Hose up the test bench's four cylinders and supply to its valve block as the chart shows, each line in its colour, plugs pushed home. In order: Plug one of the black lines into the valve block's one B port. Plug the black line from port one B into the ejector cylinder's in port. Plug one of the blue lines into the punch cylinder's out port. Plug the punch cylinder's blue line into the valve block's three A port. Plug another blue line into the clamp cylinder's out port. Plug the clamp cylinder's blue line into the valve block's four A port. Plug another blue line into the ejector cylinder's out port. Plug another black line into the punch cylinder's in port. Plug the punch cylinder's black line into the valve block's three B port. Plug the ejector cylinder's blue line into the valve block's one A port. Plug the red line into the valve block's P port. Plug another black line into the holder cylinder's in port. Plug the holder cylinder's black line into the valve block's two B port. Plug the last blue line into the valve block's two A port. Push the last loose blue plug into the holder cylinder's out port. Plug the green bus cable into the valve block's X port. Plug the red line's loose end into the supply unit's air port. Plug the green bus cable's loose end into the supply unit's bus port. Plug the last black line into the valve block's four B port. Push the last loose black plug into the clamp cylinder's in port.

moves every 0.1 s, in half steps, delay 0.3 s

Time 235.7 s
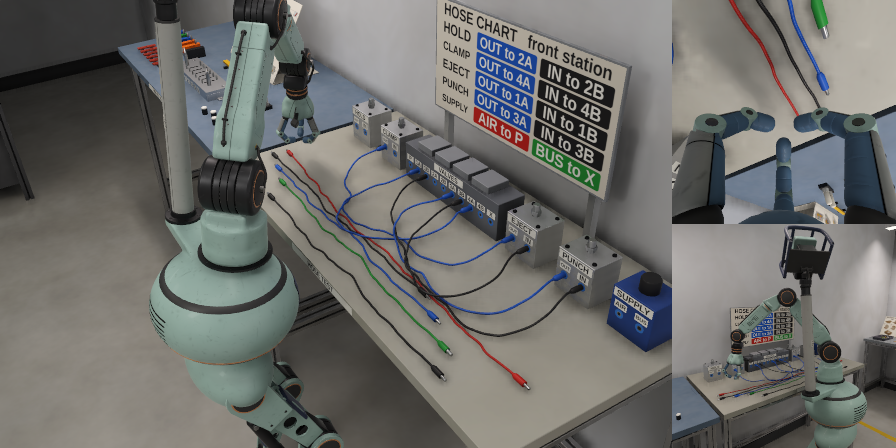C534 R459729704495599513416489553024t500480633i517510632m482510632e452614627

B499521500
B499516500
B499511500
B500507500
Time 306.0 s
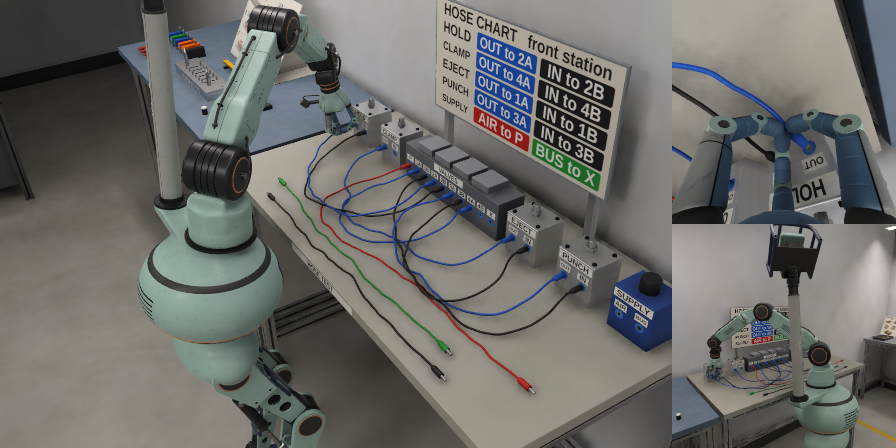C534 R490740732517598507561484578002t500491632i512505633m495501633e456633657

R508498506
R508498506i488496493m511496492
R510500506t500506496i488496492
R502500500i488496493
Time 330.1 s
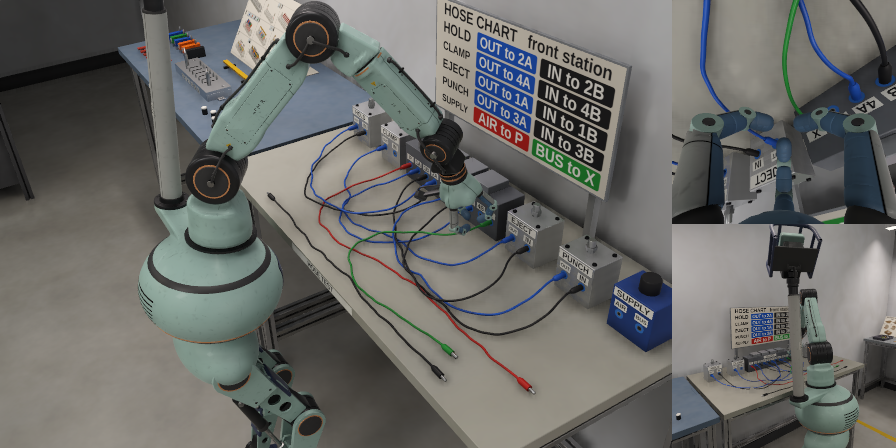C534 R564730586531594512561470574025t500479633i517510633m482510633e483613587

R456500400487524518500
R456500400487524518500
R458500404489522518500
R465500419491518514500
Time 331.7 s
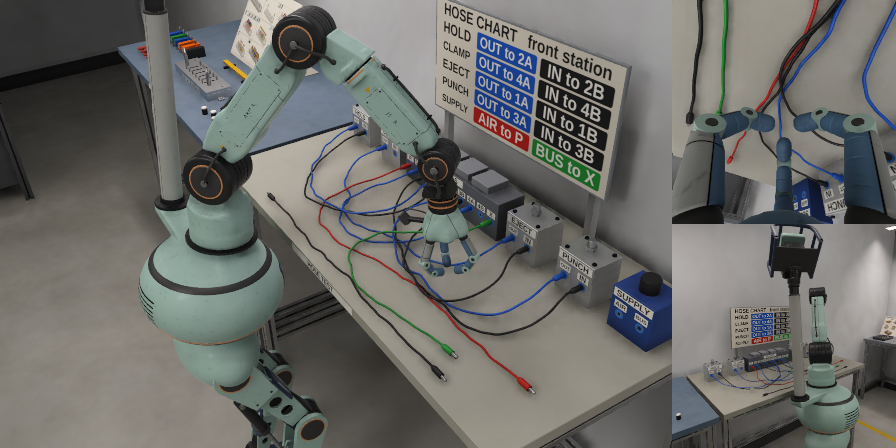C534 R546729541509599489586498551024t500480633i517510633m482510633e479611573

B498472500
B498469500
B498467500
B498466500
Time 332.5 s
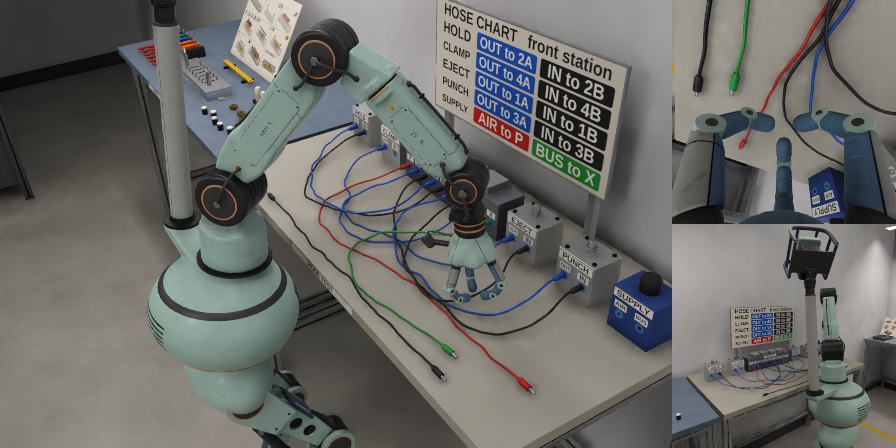C534 R556729518508599489586498551024t500480633i517510633m482510633e489611552

B498464499
B498465499
B498467500
B498469500
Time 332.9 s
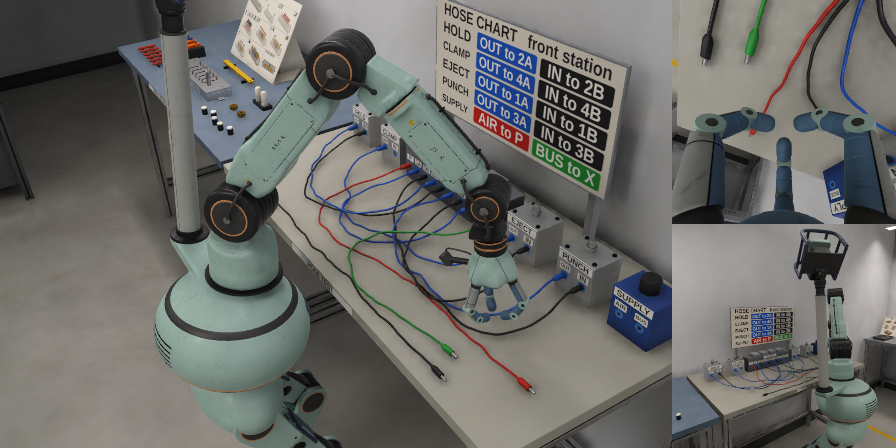C534 R563729503509599489586498551024t500480633i517510633m482510633e496611537

B498472500
B498475500
B499479500
B499483500
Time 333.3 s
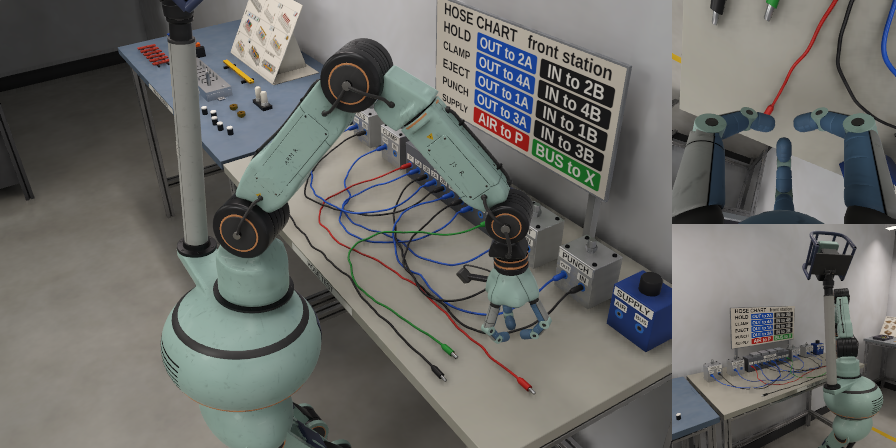C534 R569729490508599489586498551024t500480633i517510633m482510633e502611524

B499486500
B499490500
B500495500
hold
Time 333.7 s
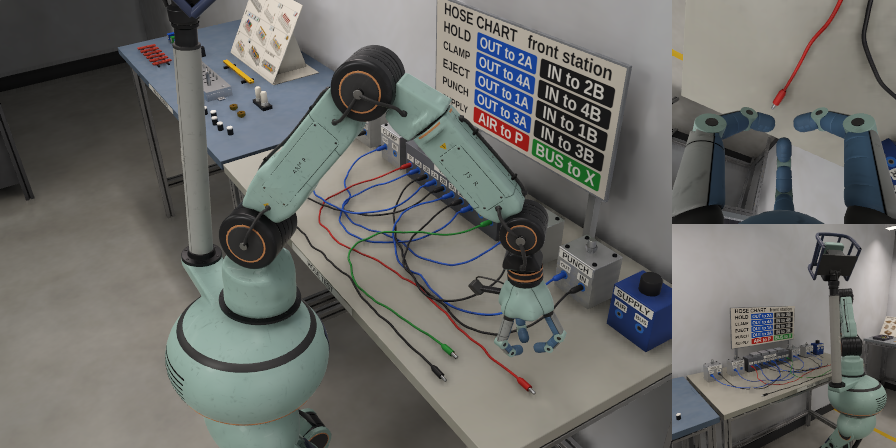C534 R573729482508599489586498551024t500480633i517510633m482510633e506611515

hold
hold
hold
hold
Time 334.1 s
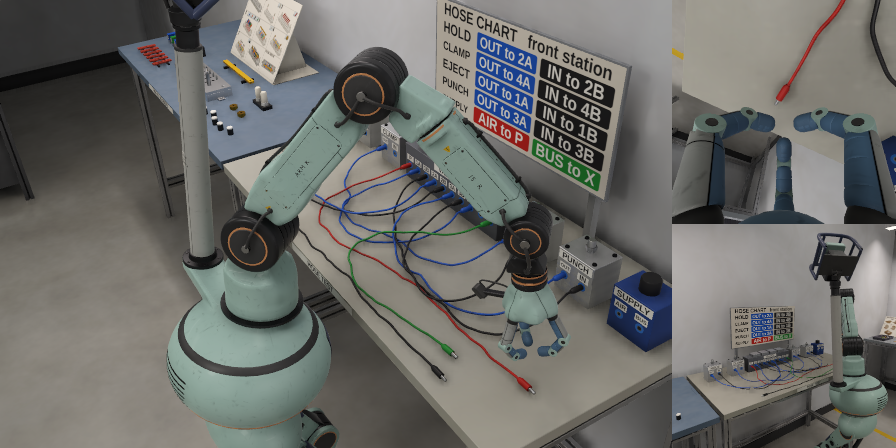C534 R574729480508599489586498551024t500480633i517510633m482510633e507611512

hold
hold
R496522508
R491546514
R487560520500502500500
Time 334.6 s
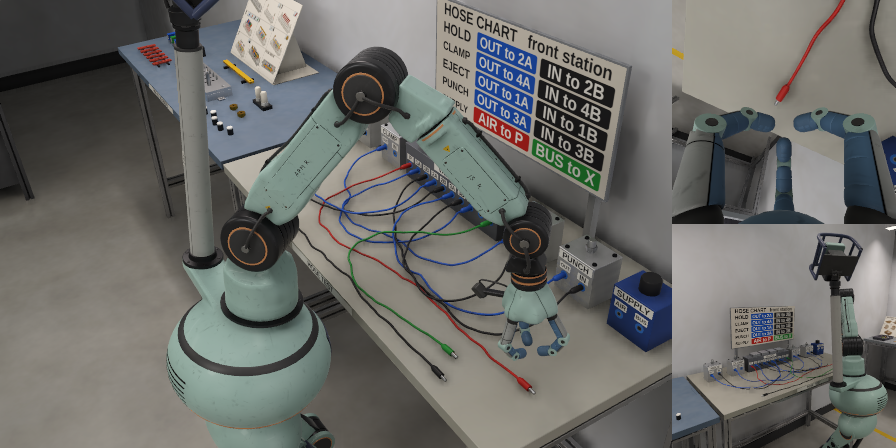C534 R574729480508599489586498551024t500480633i517510633m482510633e507611512

R487562520
R491556516
R496542508
R498534504
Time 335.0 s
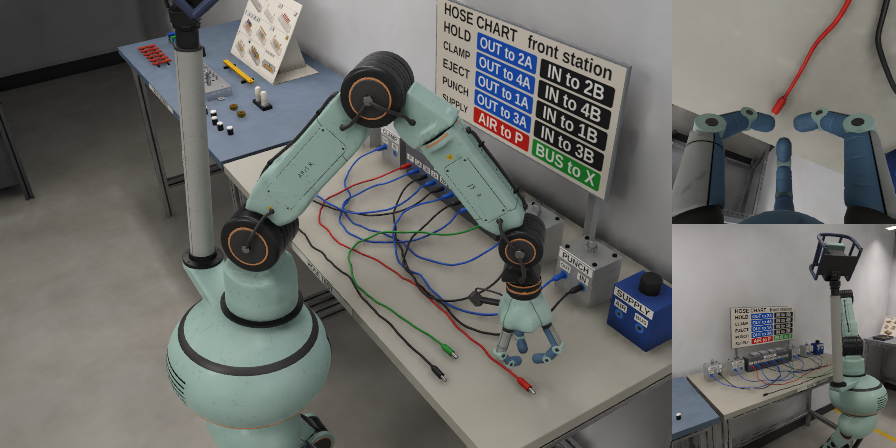C534 R572737483508599489586498551024t500480633i517510633m482510633e511613512

R498530502
R500518500
hold
hold
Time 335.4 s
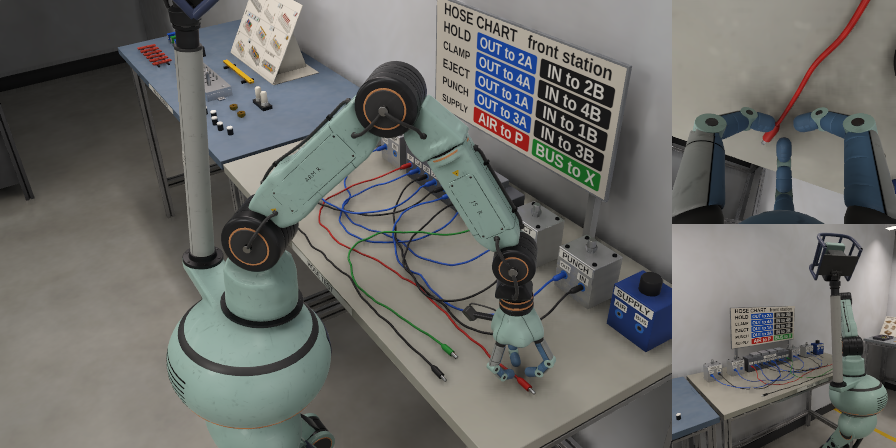C534 R571748485508599489586498550024t500480633i517510633m482510633e516618512

R498502498t500505500i496498501m505497500
hold
R498502498t500505500i496497501
R498502498t500504500i496497500m505497500
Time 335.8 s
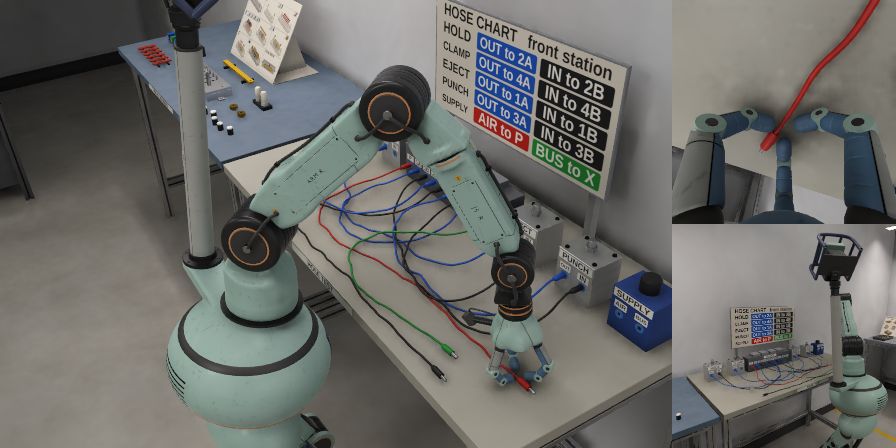C534 R571750485508599489586498550023t500480633i517510632m482510633e517619511

R498502498t500504500i496497500m505497500
R498502498t500504500i496497500m505497500
Rt500505499i496497500m505497499
Rt500505499i496497500m505497499
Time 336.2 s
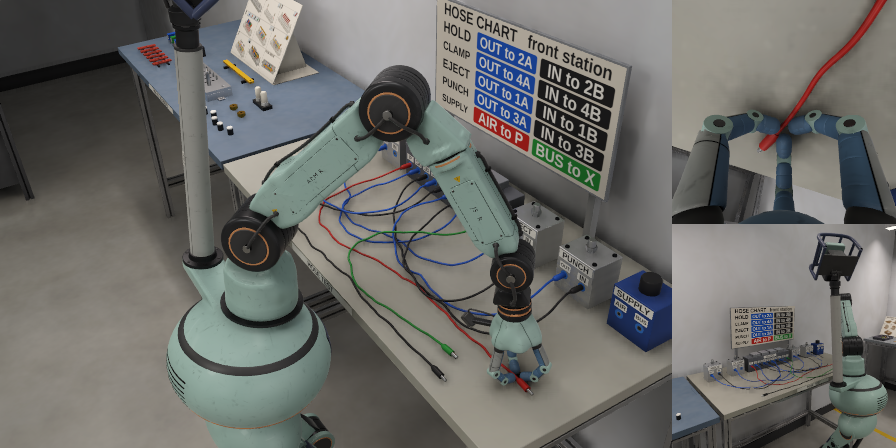C534 R570750485508599489586498550010t500487633i511507632m488507633e517619511

Rt500501499i499499500m505496499
Rm505496499
Rm505496499
R500500500m505496499
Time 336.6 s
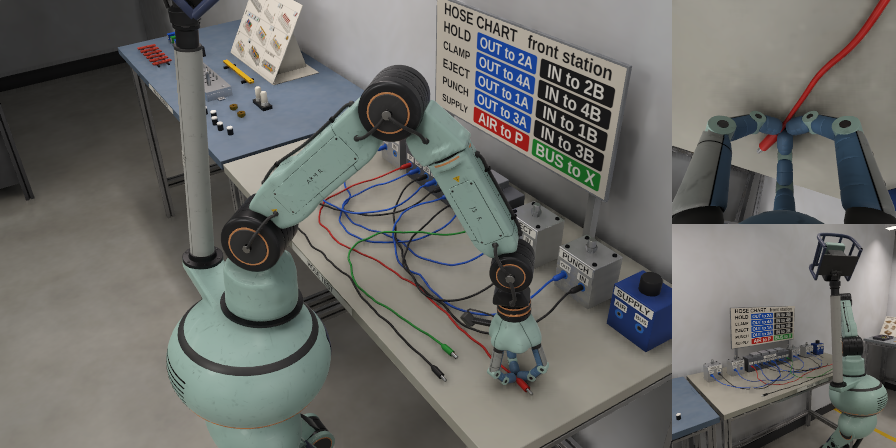C534 R570750484509599489586498550005t500489634i510506633m492506634e517619511

R500482500t500503498i497498498m503497497
R502460502t500505497i496497497m504497496
R504452502
R504456502
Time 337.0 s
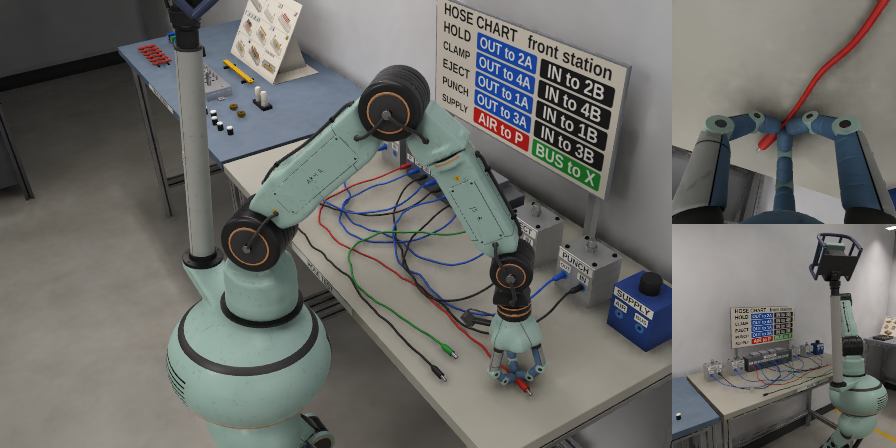C534 R570749484508599489586498550004t500487634i510506633m496503635e517619511

R502474500
hold
hold
R502500500
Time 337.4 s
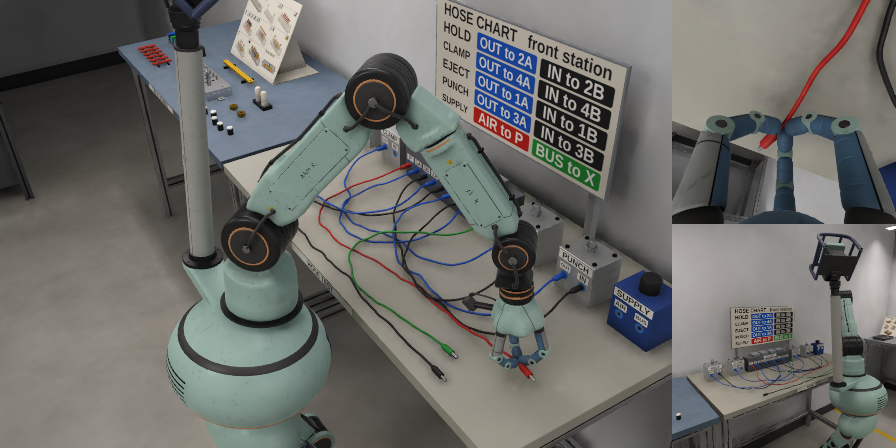C534 R571740485509599489586498551002t500488634i509505633m496504634e512614513

hold
hold
hold
hold
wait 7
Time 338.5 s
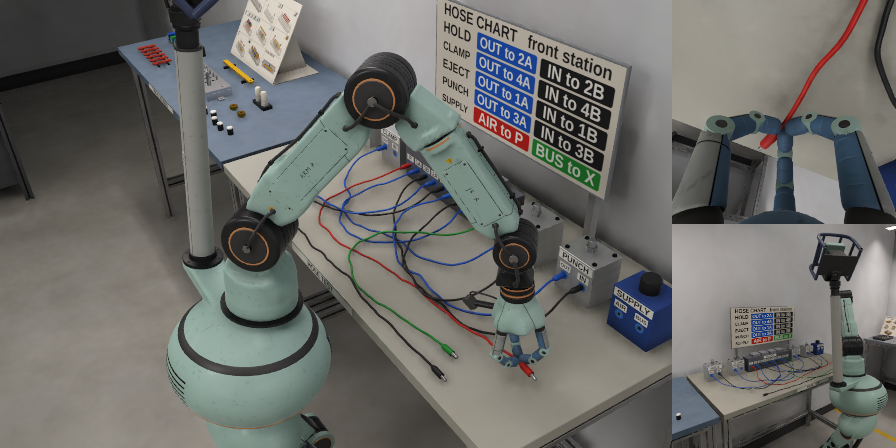C534 R571740485508599489586498550002t500488634i509505633m496504634e511614513

hold
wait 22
R504498500
R524494497500492500500t500507496i493496495m507495494
R546488496500480500500t500510493i489493491m511492489
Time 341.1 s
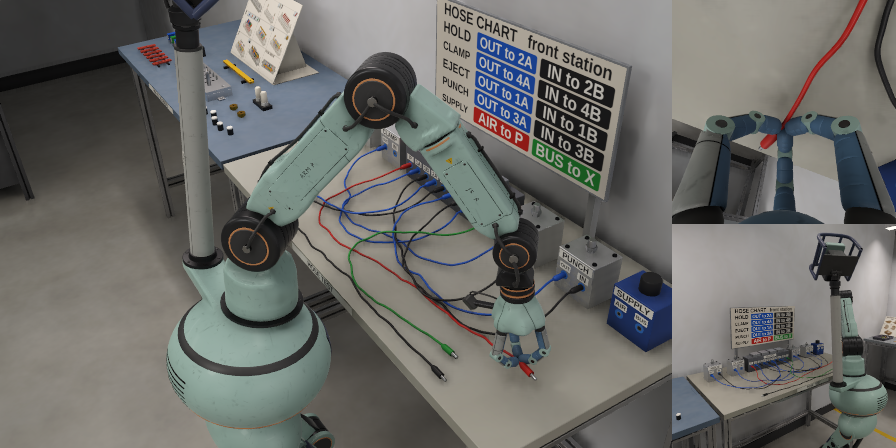C534 R571740485508599489586498550003t500488634i509505633m496504634e511614513

R568484493500472500500t500513491i485491488m515490486
R584482491500468500500m515490486
R590480491500464498500i486492488
R592478492498464498500
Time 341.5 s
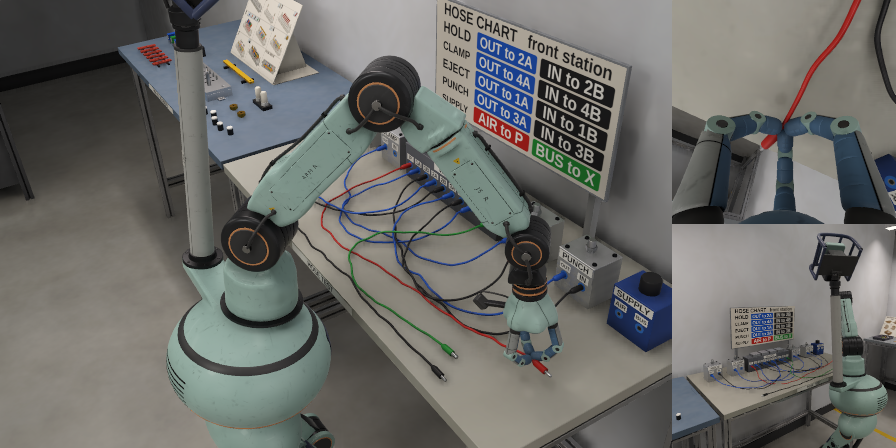C534 R578738484509599490581498559001t500489633i508504632m496504633e513615513

R590478495498466498500t500514490i484491486m516489484
R584482501500464498500
R562488508500464498500
R538494513500464498500t500513490i485491487m515489485
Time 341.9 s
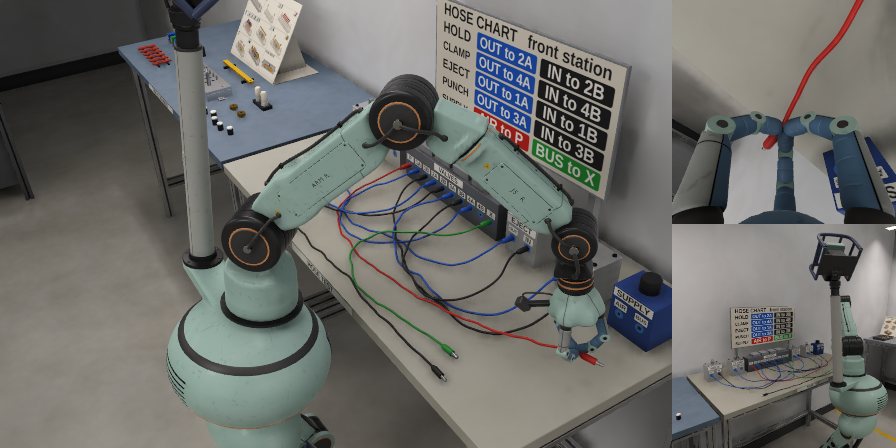C534 R598733483512599492562499578001t500489633i508504632m497504633e520623510

R520496513500464498500t500512491i486492488m514489486
R508500510500464498500
R502502510500464498500
R500502510500466500500
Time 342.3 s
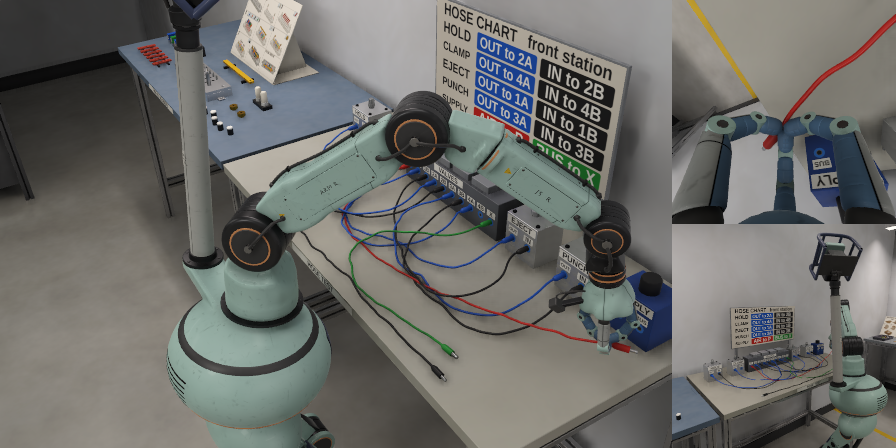C534 R610731485514599495539499592001t500489633i508504632m497504633e526630510

R498502510500466500500
R498502512500464500500
R496502512500464500500
R493504514500464500500
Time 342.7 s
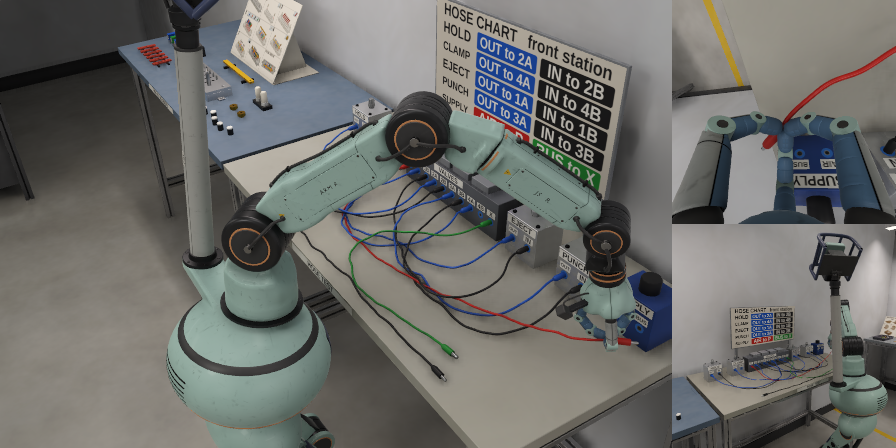C534 R611731487515599499512499599001t500489633i508504632m496504633e527630510

R491504516500464500500
R493504518500464500500
R493506518500464498500
R495506518500464498500
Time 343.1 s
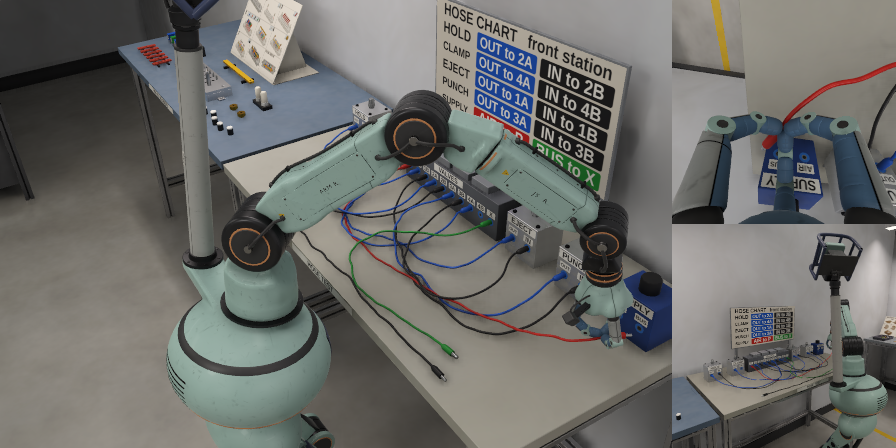C534 R609732490515599503484499599001t500489633i507505632m496504633e526630510

R497506518500466500500
R497508518500466500500
R501510520500472500500
R505512524500480500500
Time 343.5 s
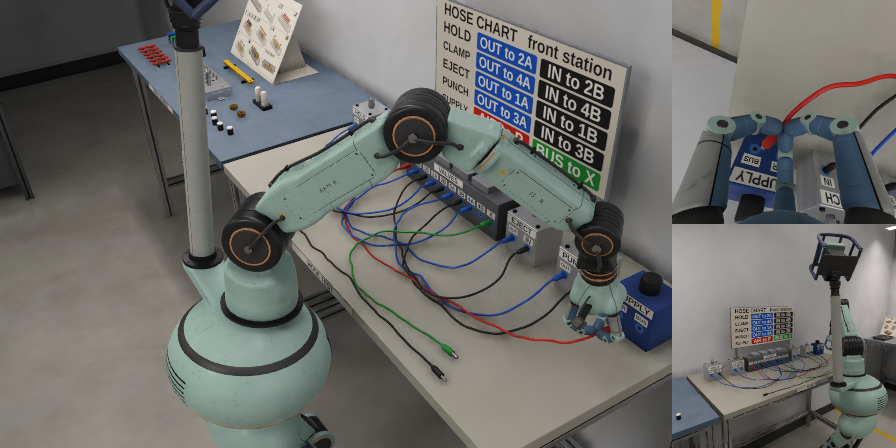C534 R608733494514599507458500591001t500489633i507505632m496504633e526629511

R511518528
R517520529500498500500
R513512519
R504504506
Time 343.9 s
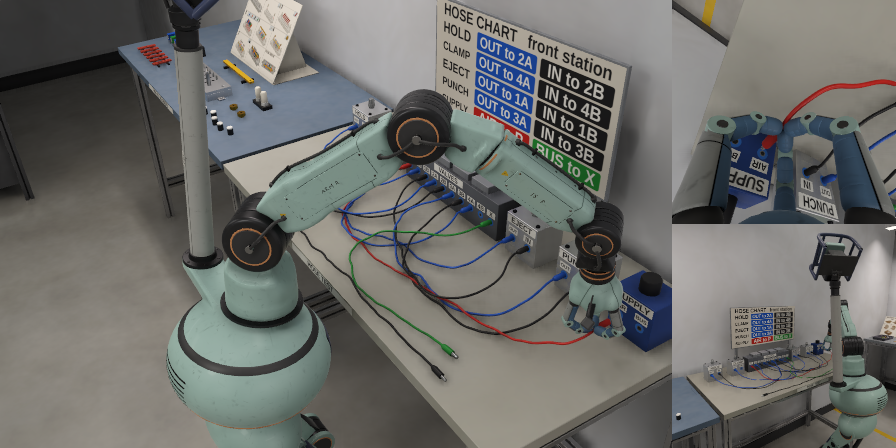C534 R609735499513599509442500581001t500489633i507505632m496504633e527630512

hold
hold
hold
hold
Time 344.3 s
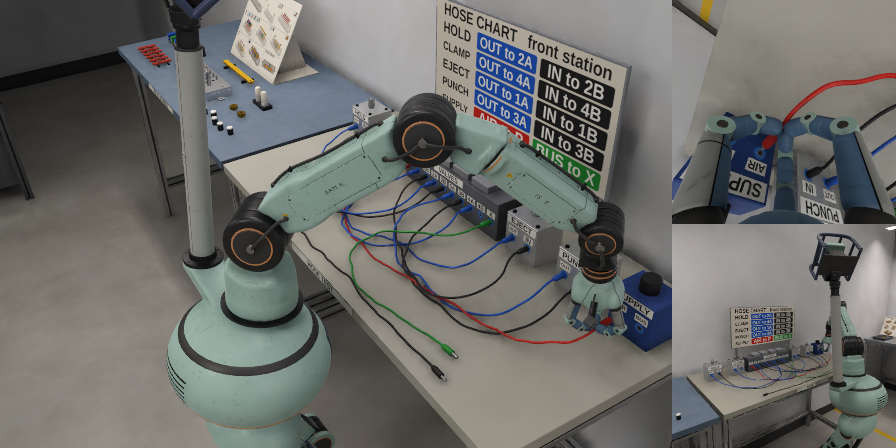C534 R611738503513599509441500581001t500489633i507505632m496504633e529633514

R502502504500502498500
R504502508500504498500
R506502508500504498500
R508504508502506498500
R506504508502506496500
R506504508502504496500
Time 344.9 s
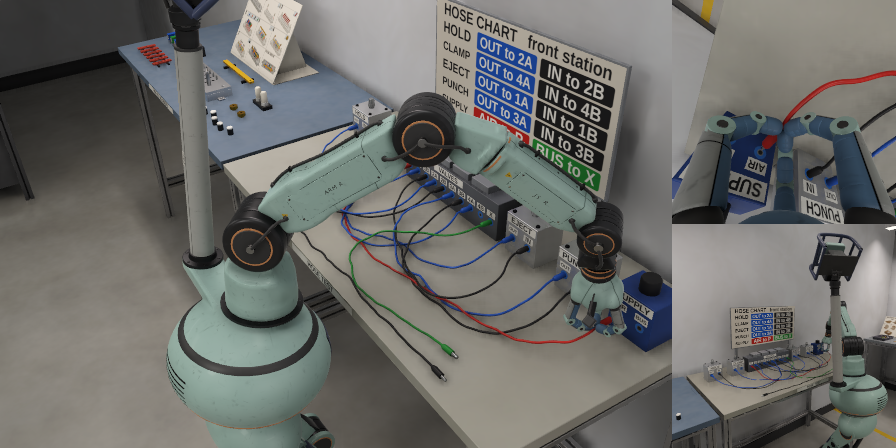C534 R611738504514599509443500582001t500489633i507505632m496504633e529633514

R504502508502504498500
R506504508500504498500
R506504508
R506506508
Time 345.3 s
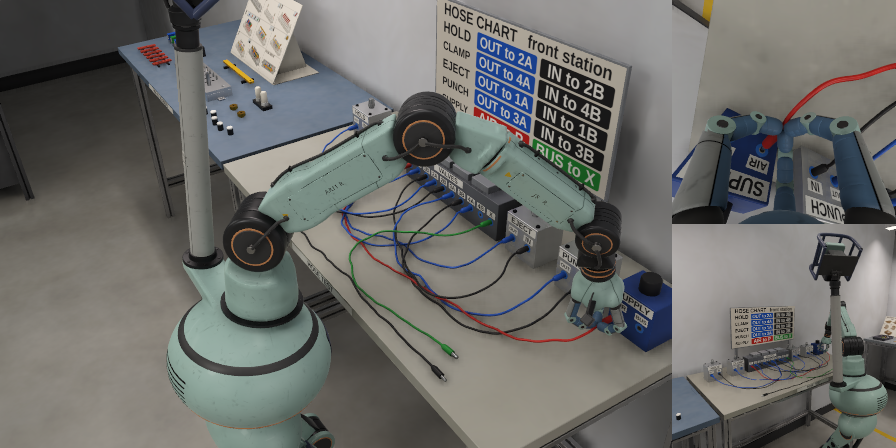C534 R613739506516598510446500584001t500489633i507505632m496504633e529633515

R508506508
R508504506
R508500504
R510496504
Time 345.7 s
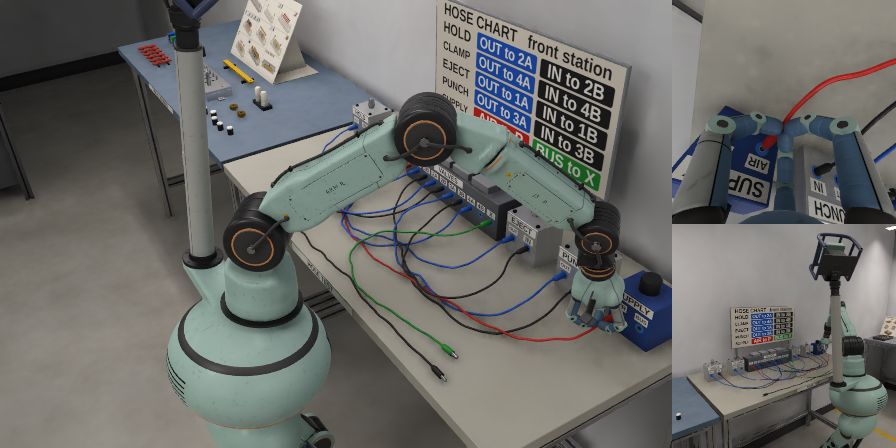C534 R614740507517598510447501585001t500489633i507505632m496504633e530634515

R512498504t500514490i485491487m516489485
R512500506t500516488i482489483m518487481
R500500500t500519484i479487478m522485475
hold
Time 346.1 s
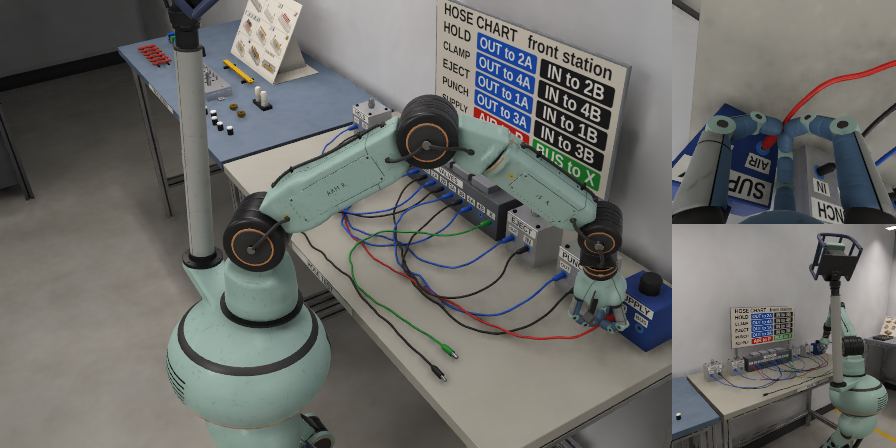C534 R615740508517598510447501585001t500489633i507505632m496504633e531635516

hold
hold
hold
hold
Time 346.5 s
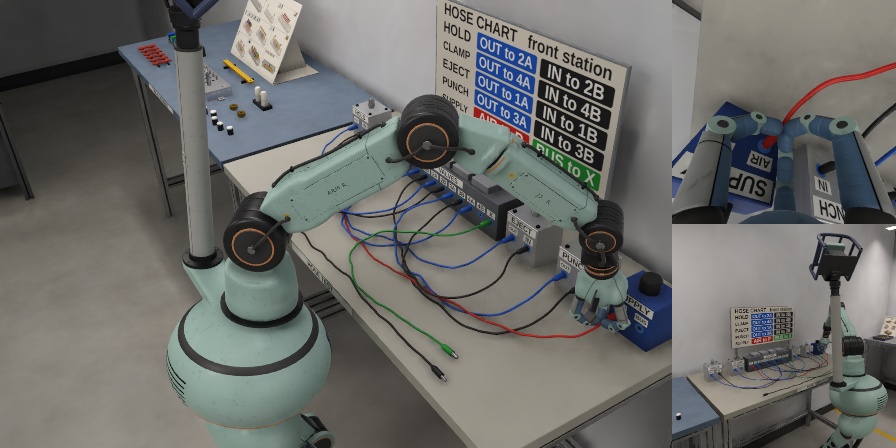C534 R616740508517598510447501585000t500490633i507504632m496504633e531635516

R502502502504500492500t500516488i482489483m519487480
R504502504511500482500t500512491i486492488m515490486
R508500504511500480500
R510498502511500480500t500515489i483490485m517488483
R512500504t500517487i481489482m520487479
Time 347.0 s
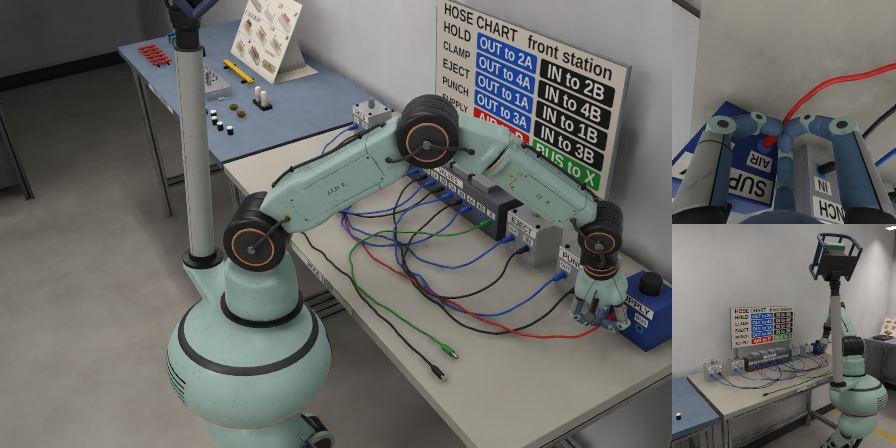C534 R616740509520597511447501585000t500490633i507504632m497504633e530634516

R516500507t500519484i479487478m522485475
R520500511500500498500t500521483i476486475m524484472
R523498515t500522480i475485471m526483468
R527498517t500523479i474485469m526482466
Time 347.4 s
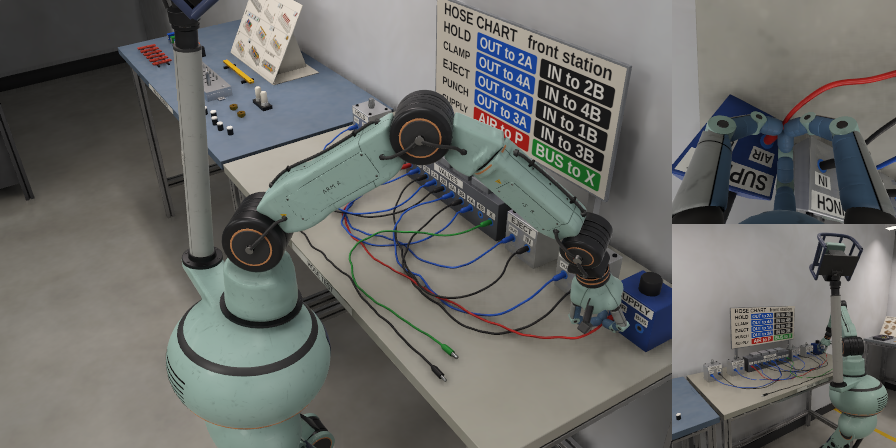C534 R617740509531593518447501585000t500490633i507504632m497504633e528632514

R527500515
R526500511t500522480i474485470m526482467
R524500511
R514500507
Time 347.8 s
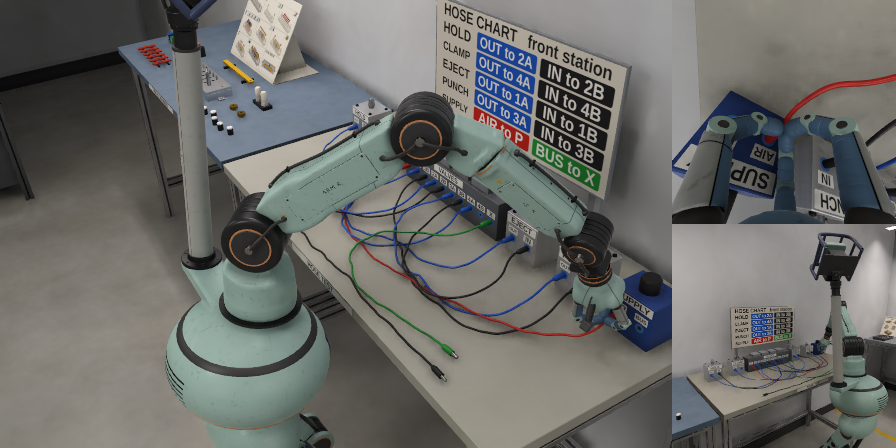C534 R618740510531593518448501585000t500491632i507504631m497505632e529633514

R504500500
R498500498
R492500496
hold
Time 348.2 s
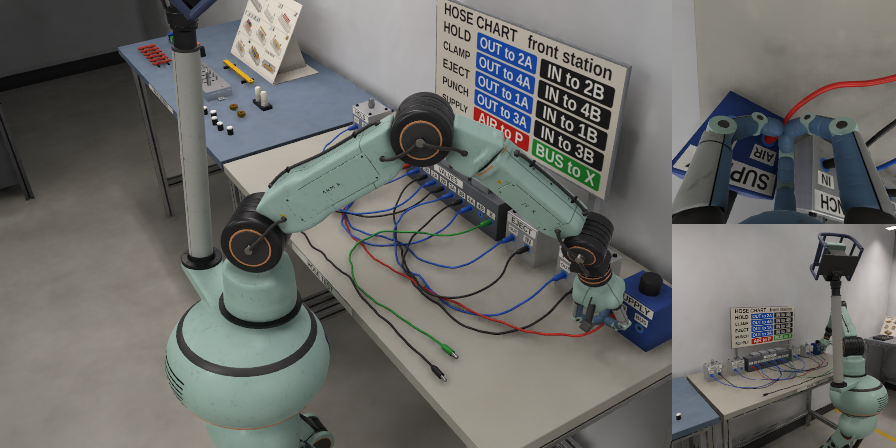C534 R618740510532593518448501585000t500491632i507504631m497505632e529632514

Rt500521481i475485472m525483469
hold
R498498498t500522480i474485470m526482467
Ri474485469
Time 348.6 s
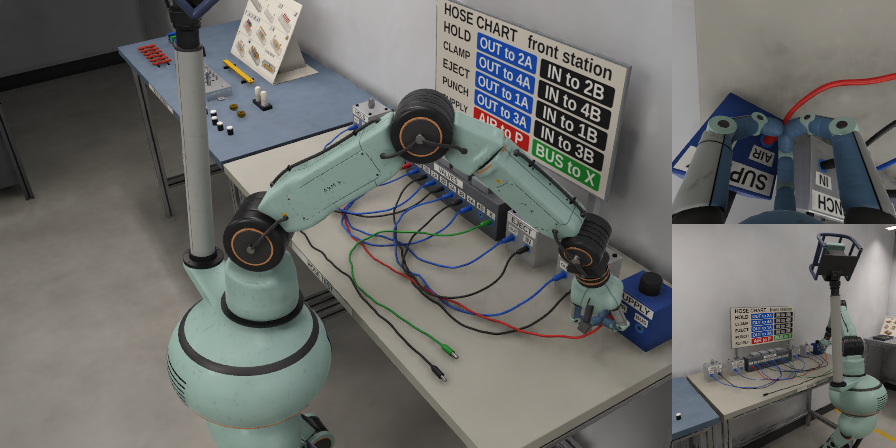C534 R617740509532593518448502585000t500491632i507504632m497504632e528631514

Ri474485470
R496498498t500515486i481489479m519487478
R494498498t500501495i496498493m501497493
Rt500491500i509505500m488504500
R492492496t500490500i511506501m485506500
R484472491t500491501i512506503m486507502
R476454491500502500500t500496501i505503502m494503502
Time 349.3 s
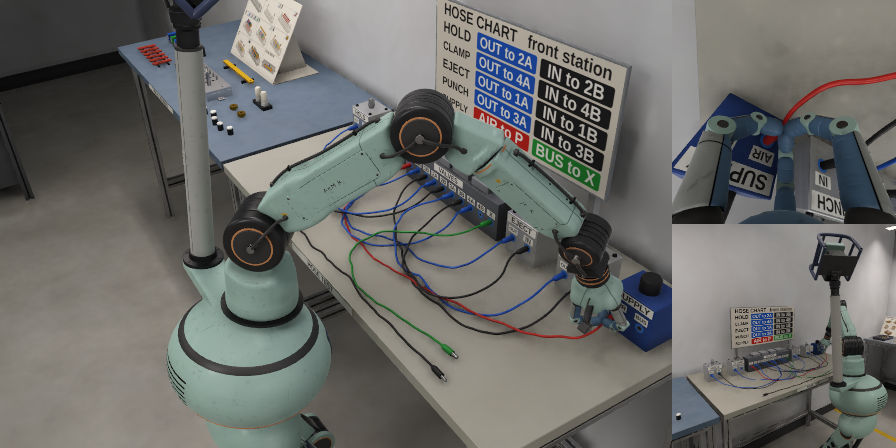C534 R617740509532593518447502585000t500489632i507504631m497504632e528631514

R464456493500512502500t500500501
R454468496500522504500i499500500
R448482498498530506500t500501500
R446492500498534506500
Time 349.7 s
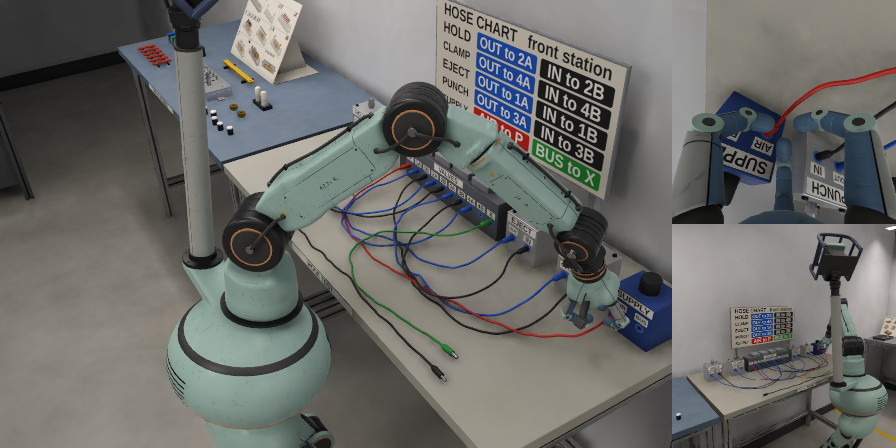C534 R614734508532593518448502585025t500479632i518510632m482510632e524627514

R444496500498534506500
R442498500500534508500
R444498502500534508500
R444498502500536506500
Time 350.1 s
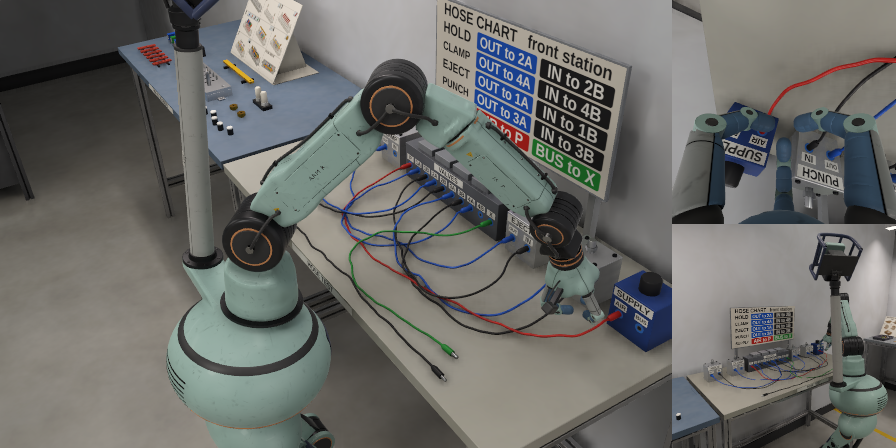C534 R604730507533594511464501593024t500480633i518510633m482510633e516617517

R442498500500536506500
R442498500500534506500
R444498500502534508500
R444498500502536508500
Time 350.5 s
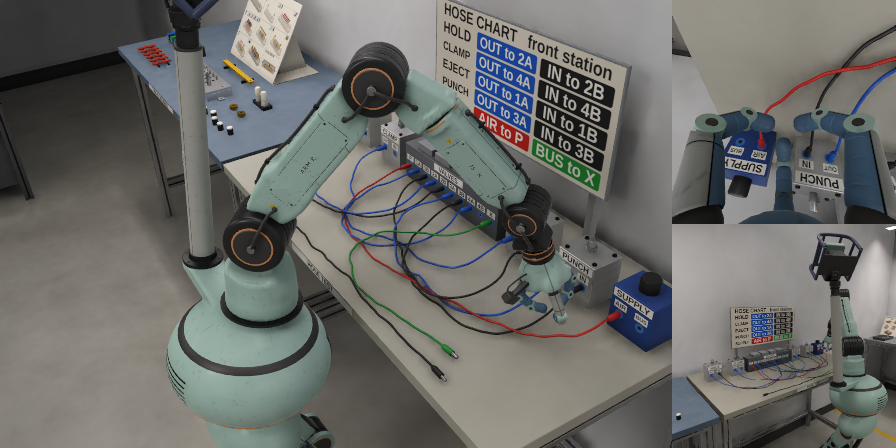C534 R590729507530595502494500600024t500480633i517510632m482510633e509611520

R442500500502536506500
R442500500502534506500
R442498500502534506500
R444498500502534506500
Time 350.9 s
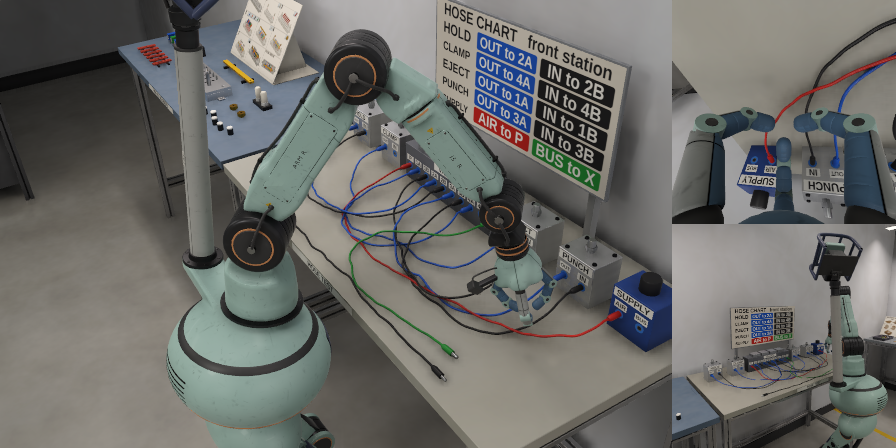C534 R577729506525597495521500598024t500480633i517510632m482510633e502606522

R444500500504536506500
R444500500504536504500
R444500498504534504500
R444500498504534504500
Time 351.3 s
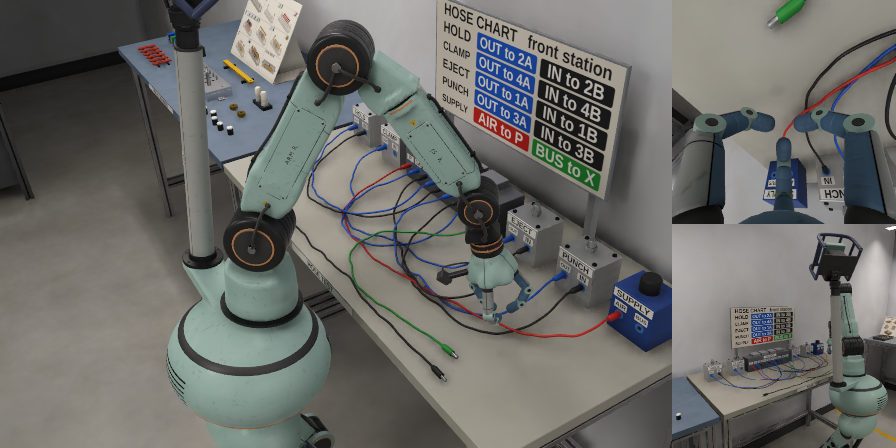C534 R564729506520598491545499589024t500480633i517510632m482510633e495603524

R446500500504534504500
R446500500504534504500
R456500500504528504500
R466500501504520504500
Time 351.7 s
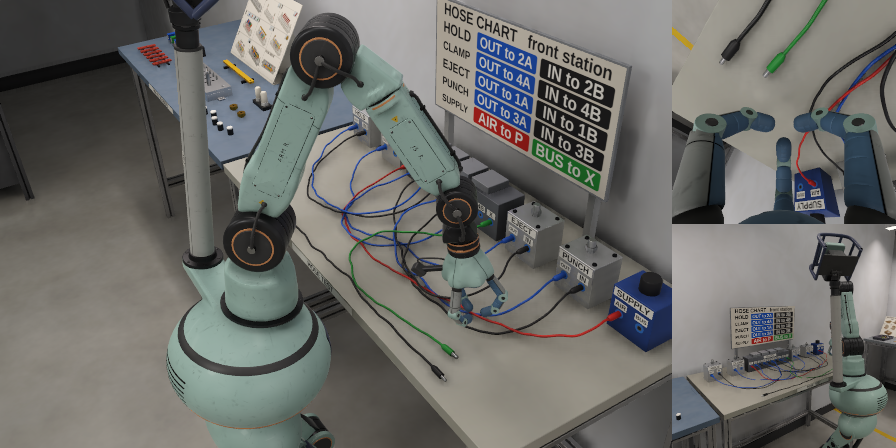C534 R551729506515598489568498574024t500480633i517510632m482510633e489600525

R482500499502510502500
hold
hold
hold
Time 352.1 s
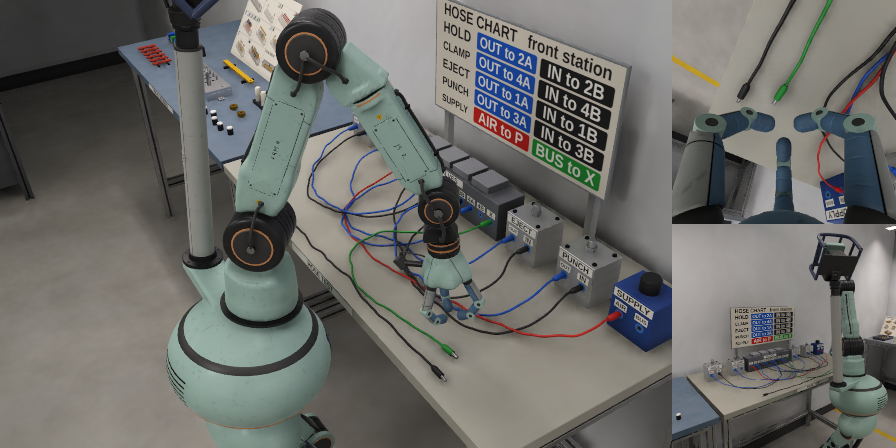C534 R541729506510599490582498557024t500480633i517510632m482510633e484598526

R498522506
R494544512
R491558516
R491562518
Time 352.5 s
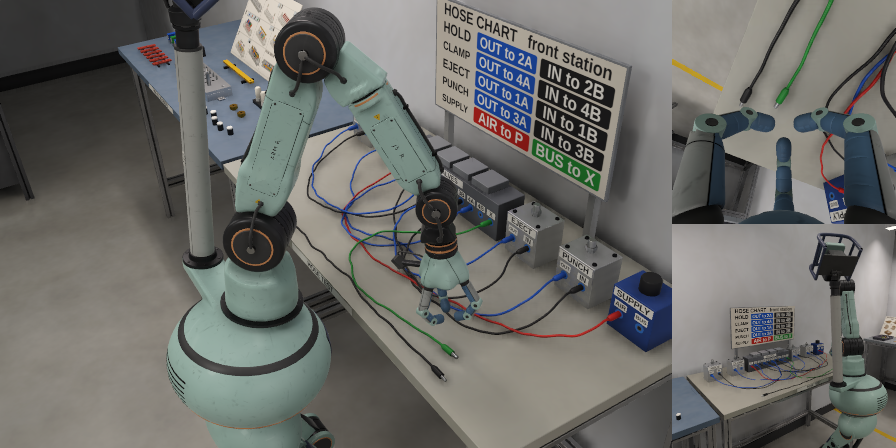C534 R540729506510599490583498556024t500480633i517510632m482510633e484598525

R494554512
R494542506
R498534502500500500500
R500530502
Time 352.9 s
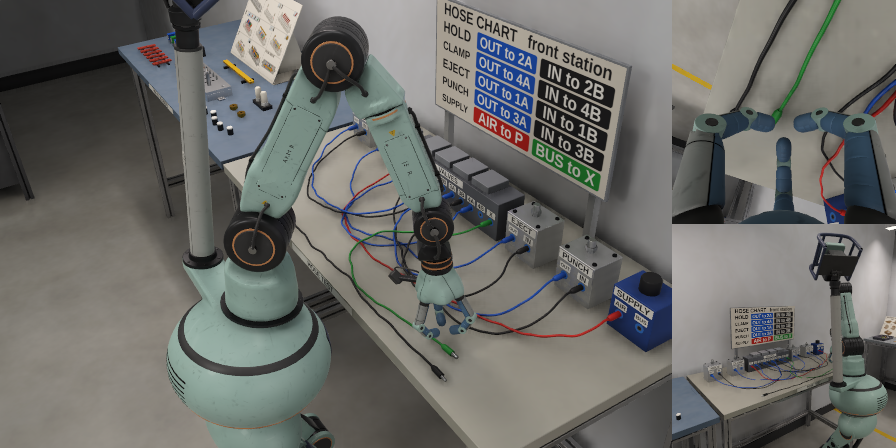C534 R539742509509599490583498556024t500480633i517510632m482510633e494602525

R500518500
hold
hold
hold
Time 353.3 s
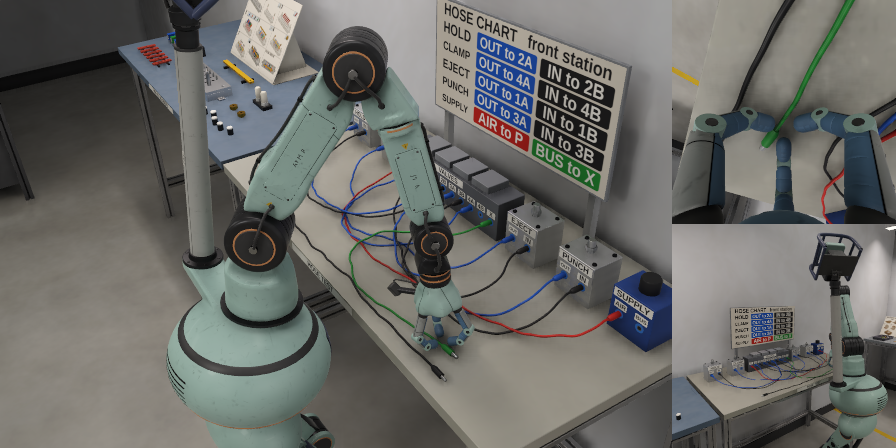C534 R538750509509599490583498556024t500480633i517510632m482510633e502606524

hold
R500504500
R500508500
R500510500
R500498500
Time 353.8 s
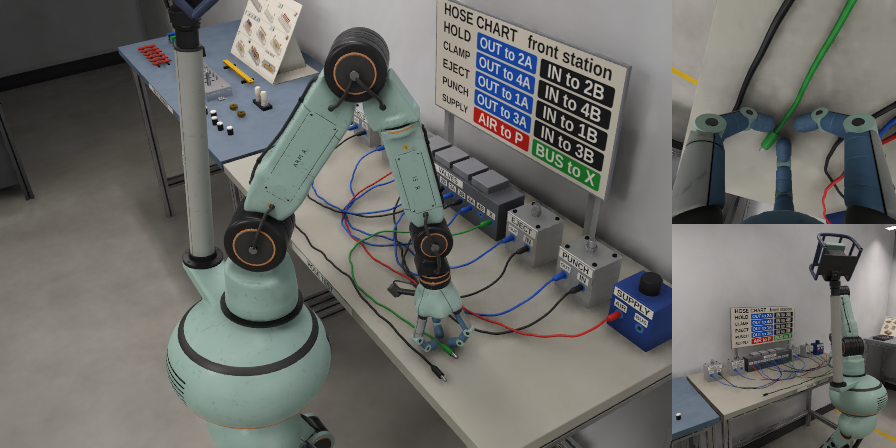C534 R538750509509599490582498556024t500480633i517510632m482510633e503607524

Ri501500503
hold
Ri500500501
hold
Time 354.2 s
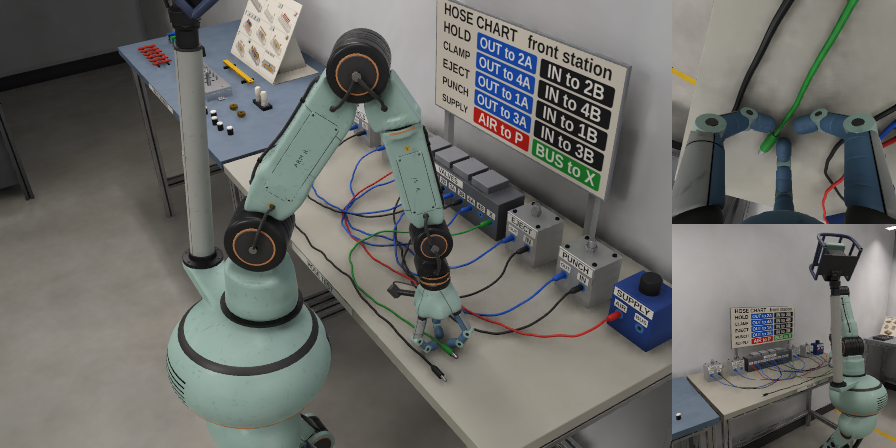C534 R538750510509599490583498556023t500481632i516510631m482510633e503607524

Ri501500500
Rt500505500i496497500m505497500
R500502498498498500500
R498502498t500505500i496497500m505497500
Rt500504500i496498500m505497499
R498502498t500504500i496498501m505497500
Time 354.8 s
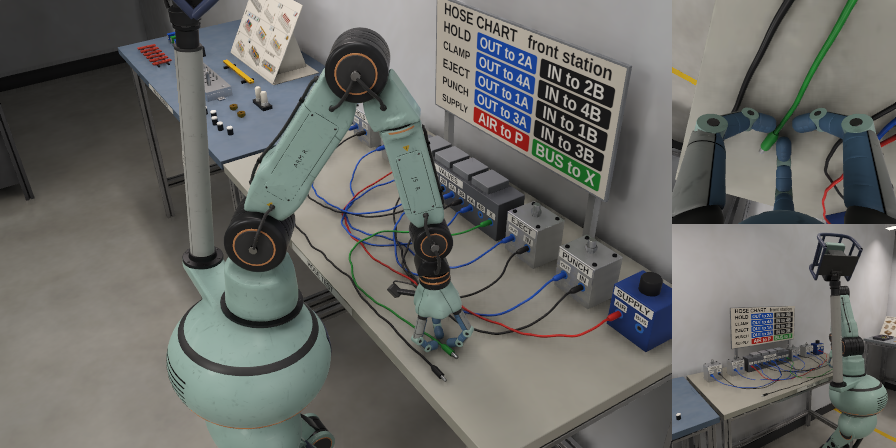C534 R538750509509599490582498557019t500483633i515509633m484509633e503607524

R498502498t500504500i496498501m505497500
R498502498t500505500i496497501m505497500
Rt500506499i496497500m505497499
Rt500501499i498498500m505496499
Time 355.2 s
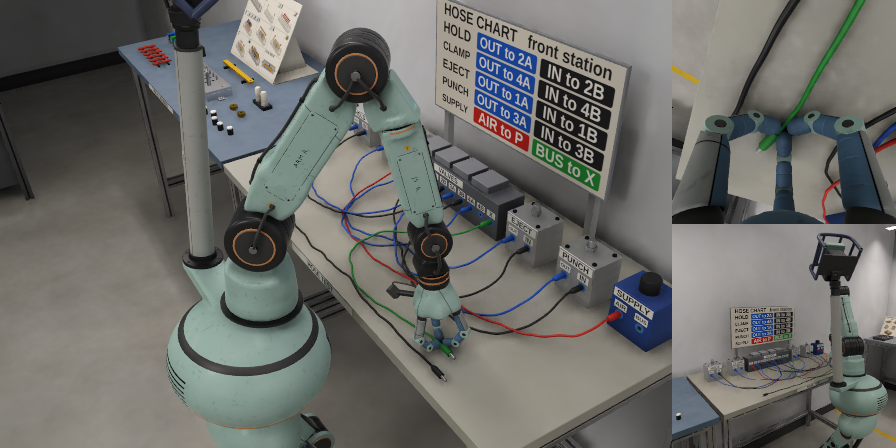C534 R538750509509599489582499557008t500488633i510506632m490506633e503607524

Ri500499499m505496499
Rm505495499
Rm505496499
R500494500t500504498i496497498m503497497
